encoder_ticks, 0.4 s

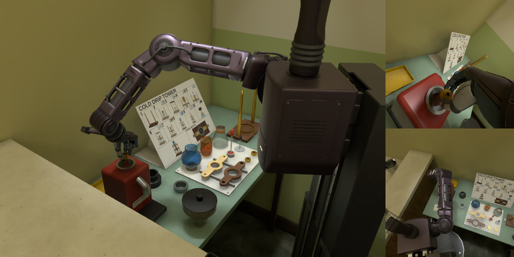R joints 103 13 -146 74 106 -79 155, 530 -207 251, 0 0 -100, -28 -96 0, 20, tips 13 21 104, 20 53 106, 5 54 105, -9 34 55, -18 33 49. Torso joints 781. Base. Camera 241 658 860, 6 -86 -50, -100 -7 0
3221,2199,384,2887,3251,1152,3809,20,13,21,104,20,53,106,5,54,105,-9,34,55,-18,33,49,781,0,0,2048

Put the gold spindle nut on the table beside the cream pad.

3271,2308,399,3151,2874,1283,3655,3,13,37,100,19,45,104,5,48,103,-8,34,51,-17,33,47,782,0,0,2048
